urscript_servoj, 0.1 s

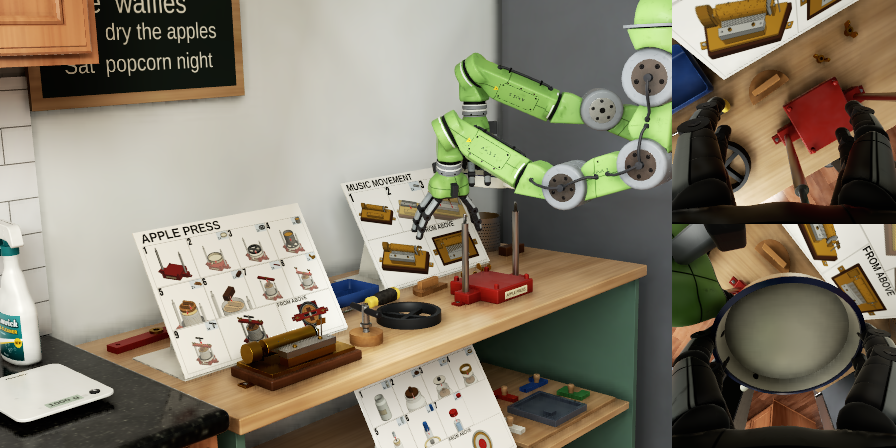R joints -22 21 82 12 63 -153 145, 555 -10 281, 1 -2 -100, 51 -86 2, 126, tips 19 -74 145, 18 85 139, -18 88 138, -18 -76 144. L joints -6 5 54 58 63 -131 104, 592 81 171, 18 -27 -94, -72 -69 6, 126, tips 18 76 146, 18 -74 147, -18 -74 147, -18 74 147. Torso joints 819. Base. Camera -309 2028 592, 52 -83 -19, -85 -52 -4
servoj([-0.3880, 0.3599, 1.4311, 0.2118, 1.0979, -2.6709, 2.5379]) # right
rq_move(0) # right
set_thumb([0.019, -0.074, 0.145]) # right
set_index([0.018, 0.085, 0.139]) # right
set_middle([-0.018, 0.088, 0.138]) # right
set_ring([-0.018, -0.076, 0.144]) # right
servoj([-0.1050, 0.0887, 0.9489, 1.0081, 1.1001, -2.2932, 1.8082]) # left
rq_move(0) # left
set_thumb([0.018, 0.076, 0.146]) # left
set_index([0.018, -0.074, 0.147]) # left
set_middle([-0.018, -0.074, 0.147]) # left
set_ring([-0.018, 0.074, 0.147]) # left
set_torso([0.819])
set_base([0.000, 0.000, 0.0000])

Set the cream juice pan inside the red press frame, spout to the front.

servoj([-0.3889, 0.3654, 1.4288, 0.2091, 1.0949, -2.6752, 2.5400]) # right
set_thumb([0.019, -0.043, 0.150]) # right
set_index([0.018, 0.031, 0.150]) # right
set_middle([-0.018, 0.032, 0.151]) # right
set_ring([-0.018, -0.022, 0.149]) # right
servoj([-0.1234, 0.0938, 0.9522, 1.0021, 1.0678, -2.3080, 1.8328]) # left
set_thumb([0.018, 0.075, 0.147]) # left
set_base([0.000, 0.000, -0.0001])
